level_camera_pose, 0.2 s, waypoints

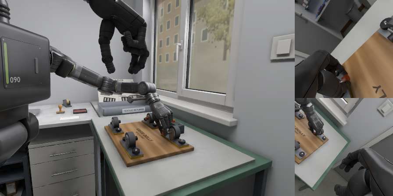R -53 -13 346, 0 100 0, 81 0 58, 37, tips 15 21 124, 24 72 125, 6 73 125, -10 40 66, -22 39 59. L 76 257 662, 24 97 2, -42 9 90, 3, tips 15 -34 124, 16 -60 125, 6 -45 62, -10 -43 56, -22 -42 51. Base. Camera 335, 0 15 99, 100 -2 0
R487497336500600500581500558037t500500500i500500500m500500500r500500500l500500500 L519564416524597502458509590003t500500500i500500500m500500500r500500500l500500500 B500500500

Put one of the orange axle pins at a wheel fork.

Rm500499500 L520564415514597522458486590000t504467484i506532484r500501500
